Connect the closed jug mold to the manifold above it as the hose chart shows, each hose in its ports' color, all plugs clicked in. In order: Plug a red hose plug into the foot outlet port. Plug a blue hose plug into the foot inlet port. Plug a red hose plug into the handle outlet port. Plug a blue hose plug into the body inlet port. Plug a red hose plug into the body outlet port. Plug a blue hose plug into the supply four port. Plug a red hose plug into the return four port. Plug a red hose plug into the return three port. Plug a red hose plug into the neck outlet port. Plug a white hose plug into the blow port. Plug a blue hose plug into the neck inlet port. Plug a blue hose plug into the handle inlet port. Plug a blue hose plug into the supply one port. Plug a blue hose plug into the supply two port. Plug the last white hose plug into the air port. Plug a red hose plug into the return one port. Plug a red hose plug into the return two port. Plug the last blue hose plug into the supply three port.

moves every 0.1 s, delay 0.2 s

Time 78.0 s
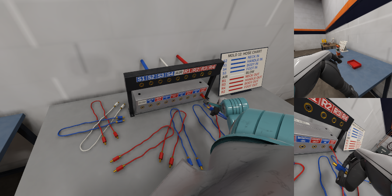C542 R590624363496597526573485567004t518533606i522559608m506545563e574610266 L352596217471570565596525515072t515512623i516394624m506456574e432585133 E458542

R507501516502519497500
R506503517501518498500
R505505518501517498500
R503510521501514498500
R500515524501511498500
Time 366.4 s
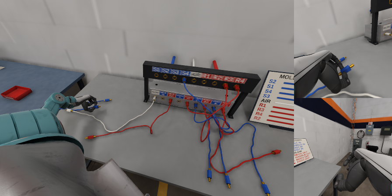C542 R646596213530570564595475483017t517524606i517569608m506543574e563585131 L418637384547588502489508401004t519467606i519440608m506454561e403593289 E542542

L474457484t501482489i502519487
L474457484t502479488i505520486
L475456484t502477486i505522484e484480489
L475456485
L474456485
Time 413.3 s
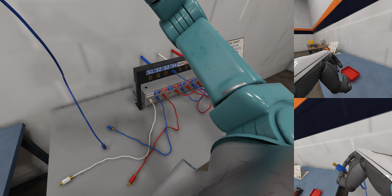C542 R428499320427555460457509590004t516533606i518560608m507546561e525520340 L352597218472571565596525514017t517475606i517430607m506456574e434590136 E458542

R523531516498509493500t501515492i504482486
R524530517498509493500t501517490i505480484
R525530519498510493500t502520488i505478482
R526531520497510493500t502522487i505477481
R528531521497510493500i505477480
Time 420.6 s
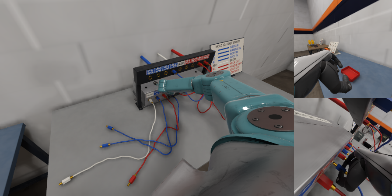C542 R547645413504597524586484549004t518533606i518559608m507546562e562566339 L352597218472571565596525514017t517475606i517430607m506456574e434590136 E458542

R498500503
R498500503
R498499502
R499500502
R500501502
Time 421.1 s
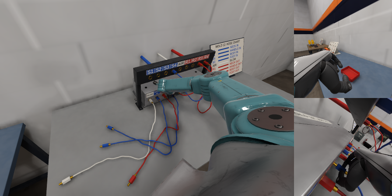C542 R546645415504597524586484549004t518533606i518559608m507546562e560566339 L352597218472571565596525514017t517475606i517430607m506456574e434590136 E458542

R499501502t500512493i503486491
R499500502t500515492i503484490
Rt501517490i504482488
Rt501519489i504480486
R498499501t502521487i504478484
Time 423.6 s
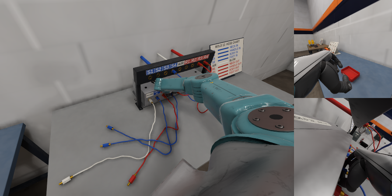C542 R544644419504597524589486543004t514534607i518560608m507546562e553569340 L352597218472571565596525514017t517475606i517430607m506456574e434590136 E458542

R494497505508499500500e500498501
R496498505509498506500e514493501
R496498504510497509500e520494499
R497498503510497508500
R496498503507498505500
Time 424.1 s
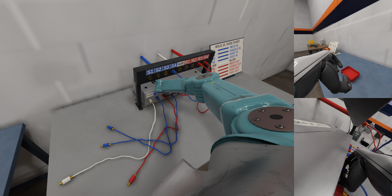C542 R544644419500593537589483542004t513534606i518560609m507546562e558568340 L352596218472571565596525514017t517475606i517430607m506456574e434590136 E458542

hold
hold
R498498501t505517489i504481487
R499499498500500500500t502506497i501493497
Rt500499500i500501500
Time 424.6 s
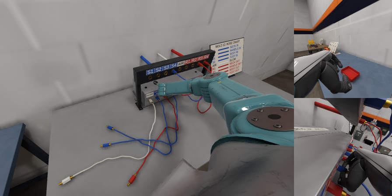C542 R544644419496591542589484543004t514534606i518560609m507546562e561567339 L352597218472571565596526514017t517475606i517430607m506456574e434590136 E458542

Rt500498500
R500500498t500497500i500502499
R501500497t500497500i500502500
R503499492t499493501i499506499m500499502
R506497485t500489500i499507499m500498506
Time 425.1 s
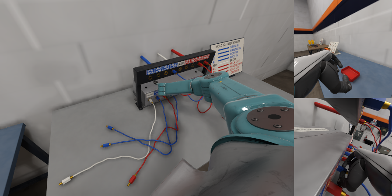C542 R544644418496590542589484542006t514532606i518562609m507546562e562567339 L352597218472571565596525514017t517475606i517430607m506456574e434590136 E458542

R511491476t501488500m500498507
R515485470t503491500m500499507
R518480466t503498500m500500506
R518478466t502503500
R515481474t500504500m500500503
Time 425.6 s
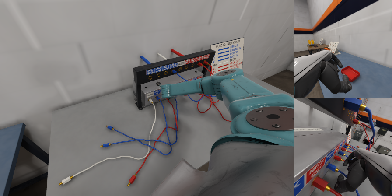C542 R549639407496590543589484543021t516520606i517569608m507543570e577560335 L352597218472571565596525514017t517475606i517430607m506456574e434590136 E458542

R510488483t500503500
R504495492
R501498497
hold
hold
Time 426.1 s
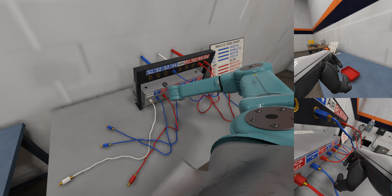C542 R554632397496590543589484543017t517524606i517569608m506543574e585555332 L352597218472571565596525514017t517475606i517430607m506456574e434590136 E458542

hold
R496501497500498500500i500499500
R490501493500496500500t500505498i501495498m500500499
R481501487499492501500t500501500i500498500m499500500
R472501481499489501500t500504499i500496499m500500499
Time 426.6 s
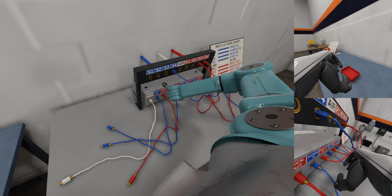C542 R552632396495590542588484545015t517525606i517568607m506543574e585555332 L352597218472571565596525514017t517475606i517430607m506456574e434590136 E458542

R465502475500486501500t500499501i500501501m500500501e497500502
R460502471500483501500
R458502471499482502500
R458503471499483502500
R457503471499483502500
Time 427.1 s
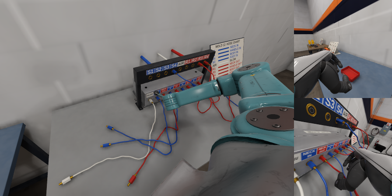C542 R533633383482591538573486567014t517526606i517567608m506543574e583556333 L352597218472571565596525514017t517475606i517430607m506456574e434590136 E458542

R457502470499483501500
R458502471499483501500
R458502471499482502500e485508505
R457502471499482502500e483508506
R457502471499482502500e481509505
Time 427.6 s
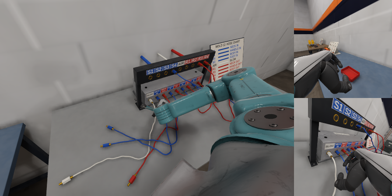C542 R510634367469591529549489587014t517526606i517567608m506543574e577562335 L352597218472571565596525514017t517475606i517430607m506456574e434590136 E458542

R458503471499483502500e480511504
R458502471499483502500e479511504
R458502471499482502500e478510504
R457502472499482502500
R457502472499483502500
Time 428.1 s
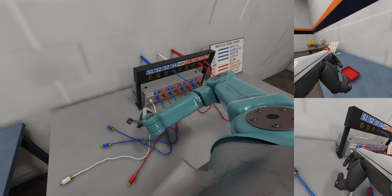C542 R486635351459590516518491598014t517526606i517567608m506543574e565567338 L352597218472571565596525514017t517475606i517430607m506456574e434590136 E458542

R457502471499483502500
R458502472500483502500e472508501
R460504474500484501500e471506501
R465509478499486501500e474508499
R471515482499489501500e478511496
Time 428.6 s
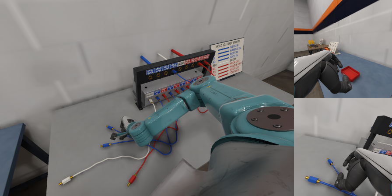C542 R463637336454589502488492599014t517526606i517567608m506543574e551572339 L352597218472571565596525514017t517475606i517430607m506456574e434590136 E458542

R480520489500494501500e483512494
R488522495500497501500e488511494
R495518498
R497512500
R499506500
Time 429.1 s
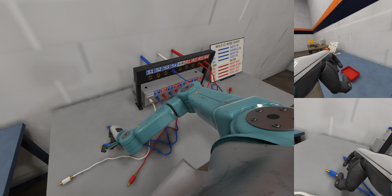C542 R453647330453588496477492597014t517526606i517567608m506543574e543578336 L352597218472571565596525514017t517475606i517430607m506456574e434590136 E458542

hold
hold
R498503500
R495508500500501500500
R491513499500502499500
R489517498500502499500
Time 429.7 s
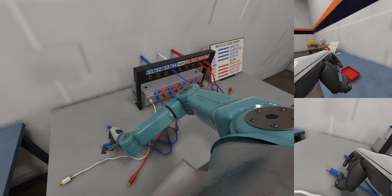C542 R452649330453588496477492597014t517526606i517567608m506543574e541580335 L352597218472571565596525514017t517475606i517430607m506456574e434590136 E458542

R491518499
R493516499
R496511499
R498507499e495501498
hold
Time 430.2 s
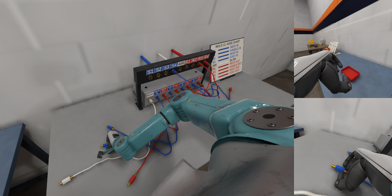C542 R448657330454588497479492598014t517526606i517567608m506543574e536585331 L352597218472571565596525514017t517475606i517430607m506456574e434590136 E458542

hold
hold
Rt500503500i500497500
Rt500505500i500495500
Ri500499500
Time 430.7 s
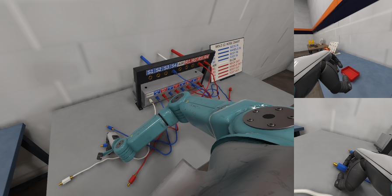C542 R447658330453588497479492597012t517527606i517566608m506543574e535585331 L352597218472571565596525514017t517475606i517430607m506456574e434590136 E458542

R500501500i500501500
hold
Rt501502500
hold
Rt500502500
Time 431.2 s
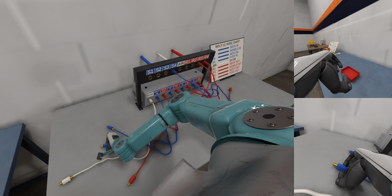C542 R447658330453588497479492597008t517532606i517566608m506543574e535585331 L352597218472571565596525514017t517475606i517430607m506456574e434590136 E458542

Rt500502500
Rt500502500
hold
Rt500499500i500499500
Rt501507495i502490495m500500499
Rt502516490i504481490m500500497
Rt503522486i505478486m500500497
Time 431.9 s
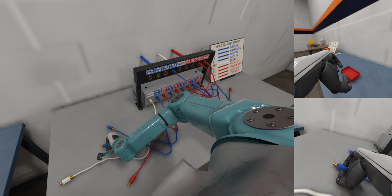C542 R447658330454588497479492597005t518534606i518565607m506543574e535585331 L352597218472571565596525514017t517475606i517430607m506456574e434590136 E458542

Ri502481488m500500497
Rt503518490i499483491m500500497
Rt503514493i502486494m500500497
Rt502509496i501489496m500500497
Rt502511494i501487493m500500497
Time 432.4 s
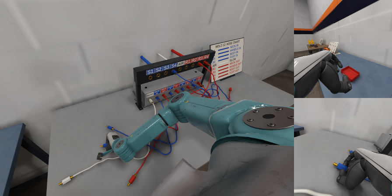C542 R447658330454588497479492597001t518537605i520563607m506543569e535585331 L352597218472571565596525514017t517475606i517430607m506456574e434590136 E458542

R500498500t502513492i502484491m500500497
R500494500t502516490i503482489m500500497
R499486500t501515491i500483489m500500497
R499479500t502512493i496487492
R500469500t502507496i499491495m500501498e503486510
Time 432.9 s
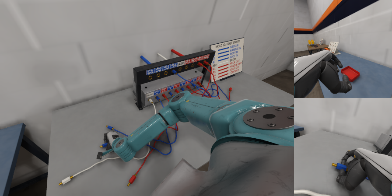C542 R447654330453588497479492597001t518537605i519562607m506543564e535584332 L352597218472571565596525514017t517475606i517430607m506456574e434590136 E458542

R500461501e504481512
R500455500t502509496i501490495m500502499e504479512
R501452501500501500500t502512494i502488493m500501500e505478512
R504454503498502500500t502515492i503485491e507478511
R509458506497504500500t502517491i503483490e510479510
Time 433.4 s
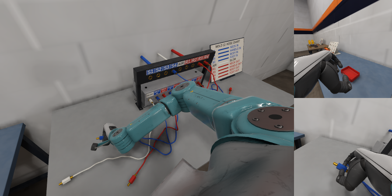C542 R448631330453588497480492598003t519536605i519562607m506545562e538574338 L352597218472571565596525514017t517475606i517430607m506456574e434590136 E458542

R515464509495507500500t502519489i500481487e515482508
R520471512493510500500t503521487i498479485e520484507
R526478516492512501500i504479486e524485505
R530483519491514501500e528486503
R532486520490515501500t503518489i504481487e530486501
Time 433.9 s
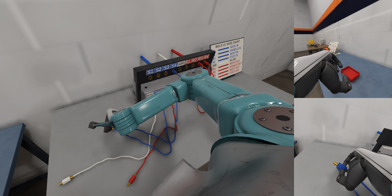C542 R457616335452587495494502600002t518537604i518562607m506545562e547564342 L352597218472571565596525514017t517475606i517430607m506456574e434590136 E458542

R532486521490515501500t503515492i504484490m500500499
R533486521489516501500t502511495i502488493m500501498
R533485521489516500500t501507497i502491495m500501499
R532485520490515500500
R532486520490515501500m500499501
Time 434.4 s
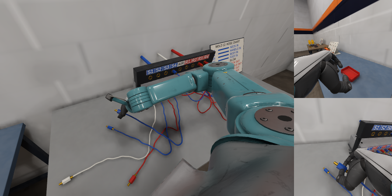C542 R474608346448585493522521595003t519536605i518562607m506546561e564557341 L352597218472571565596525514017t517475606i517430607m506456574e434590136 E458542

R533486520490515501500
R533486521490515501500
R533486521489516500500
R533486520489516500500
R533485520490515501500
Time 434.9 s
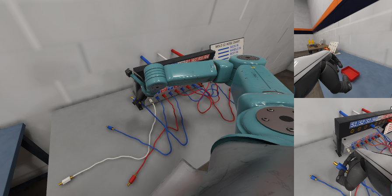C542 R493600358444583492549541577003t519535605i518562607m506545562e579549336 L352597218472571565596525514017t517475606i517430607m506456574e434590136 E458542

R533485520490515501500
R533486520490515501500
R531487521490515500500
R528489522491514500500
R523494523491512500500
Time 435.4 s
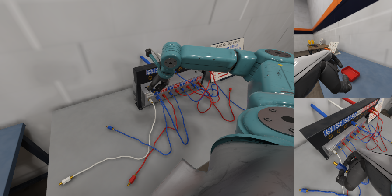C542 R509593367441580493565553555003t519535605i518562607m506545562e589544331 L352597218472571565596525514017t517475606i517430607m506456574e434590136 E458542

R515501524493510501500
R507508524495508500500
R500514524
R494517523499502500500
R493516519t501509496i502490494m500500501e486503509
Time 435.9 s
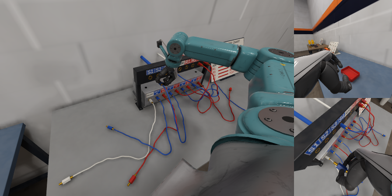C542 R516594380439579494572559537003t519535605i518562607m506545562e587545332 L352597218472571565596525514017t517475606i517430607m506456574e434590136 E458542

R494513513t501512494i502487492
R496508508t501515493i503485491
R497506504t501514493i503486491
R499502502t501509496i502489494m500500499
Rt501507497i501490494
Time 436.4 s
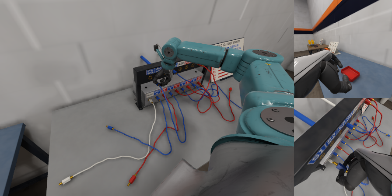C542 R513601387439579494572559536003t519536605i518562607m506545563e582546335 L352597218472571565596525514017t517475606i517430607m506456574e434590136 E458542

hold
R500500500
hold
Rt501510496i502490495m500500501
hold
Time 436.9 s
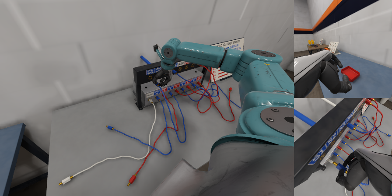C542 R513601387439579494572559536003t519535606i518562607m506545562e582546335 L352597218472571565596525514017t517475606i517430607m506456574e434590136 E458542

R499500501
R497500504
R495499508501499500500
R492499513501498500500
R490500514
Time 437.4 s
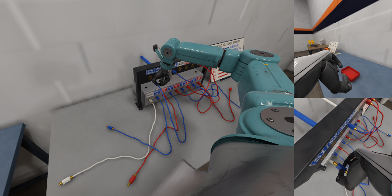C542 R512600389439579494572559537003t519535606i518562607m506545563e580547336 L352597218472571565596525514017t517475606i517430607m506456574e434590136 E458542

R492500513501499500500
R495499509
R497499505
hold
hold
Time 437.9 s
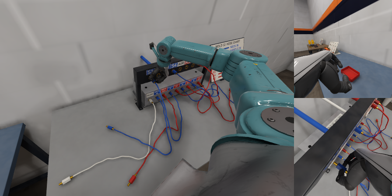C542 R509600394439579494571558539003t519535606i518562607m506545563e575548339 L352597218472571565596525514017t517475606i517430607m506456574e434590136 E458542

R500500500
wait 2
R500500501
R500500502
R499500503
R498500503
R498499503
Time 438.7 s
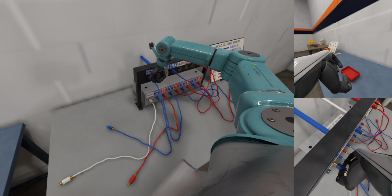C542 R508600395439579494571558539003t519535606i518562607m506545563e574548339 L352597218472571565596525514017t517475606i517430607m506456574e434590136 E458542

R499499502
R499500502
R499501502t500510495i502489494
Rt500511494i502488493
R499500502t501514493i503486492
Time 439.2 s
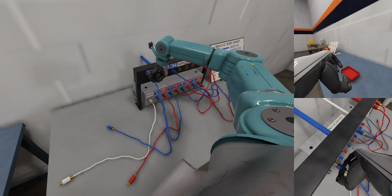C542 R508601396439579494571558539003t519536606i518562607m506545563e573548340 L352597218472571565596525514017t517475606i517430607m506456574e434590136 E458542

Rt501516491i503483490
Rt502518489i503481488
R498498501t503520487i502479485
Rt503523485i504477484
hold
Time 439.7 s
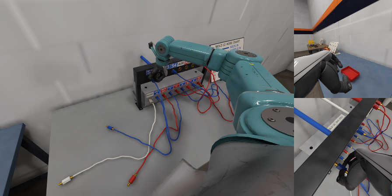C542 R508600396439579494571558539003t518536606i518562607m506545563e573548340 L352597218472571565596525514017t517475606i517430607m506456574e434590136 E458542

hold
hold
R497499502
R496498504499500500500
R495497506
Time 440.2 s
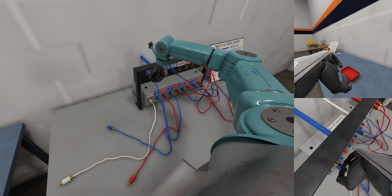C542 R507600397439579494572558538002t518536606i518562608m506545563e573548340 L352597218472571565596525514017t517475606i517430607m506456574e434590136 E458542

R494497507
hold
hold
hold
R495498505500500503500
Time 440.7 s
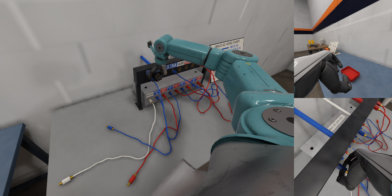C542 R507600398439579493572559538002t518536606i518563608m506545563e570548341 L352596218472571565596526514017t517475606i517430607m506456574e434590136 E458542

R495498506499500505500
R494498507501500500500
R493498508504499494500
R492498508501499499500
R492498508498500507500
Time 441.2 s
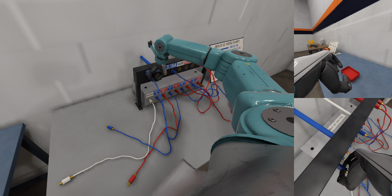C542 R506600399441580494573557538002t516537606i518563608m506545563e569549342 L352596218472571565596526514017t517475606i517430607m506456574e434590137 E458542

R493498506501500503500
R493497505507501496500
R493497505508503498500
R494497504507505505500
R495498503508506508500
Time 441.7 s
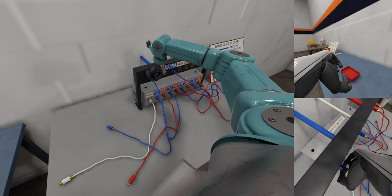C542 R506600400440580500574556537002t515537606i518563609m506545563e569549341 L352597218472571565596526514017t517475606i517430607m506456574e434590137 E458542

R495498502508505507500
R495498502506503504500
hold
hold
R497498501t504517489i504481488
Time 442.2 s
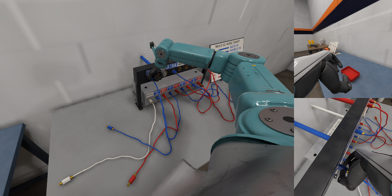C542 R506600400434575512573558537002t515537606i518563609m506545563e575549339 L352596218472571565596526514017t517475606i517430607m506456574e434590136 E458542

R499499499500500500500t501506497i501493497
R499500498t500499500i500501500
Rt500499500
R499500498t500498500i500502500
R500500497t500497501i500502500
R502499492t499493501i499505500m500499502
